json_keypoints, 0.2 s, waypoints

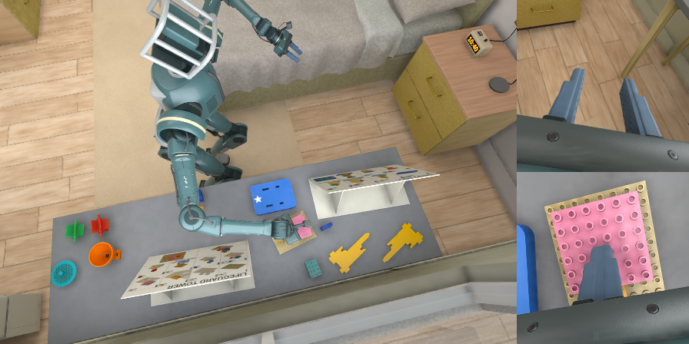R 511 -477 52, 35 21 -91, 51 -86 0, 0. L 463 319 178, 80 -17 -57, -20 -98 1, 39. Base. Camera 403 -700 1256, -6 36 -93, 99 11 -2
{"right": {"points": [468.9, -501.8, 162.0, 505.5, -468.5, 52.2, 515.8, -485.6, 52.3]}, "left": {"points": [366.4, 339.8, 247.2, 456.5, 290.2, 178.6, 468.6, 348.2, 178.1]}, "base": [0.0, 0.0, 0.000]}

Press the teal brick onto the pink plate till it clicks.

{"right": {"points": [468.7, -501.5, 162.9, 505.3, -468.6, 53.0, 515.7, -485.8, 53.2]}, "left": {"points": [366.3, 340.0, 246.8, 456.4, 290.3, 178.3, 468.5, 348.3, 177.8]}, "base": [0.1, 0.1, 0.000]}
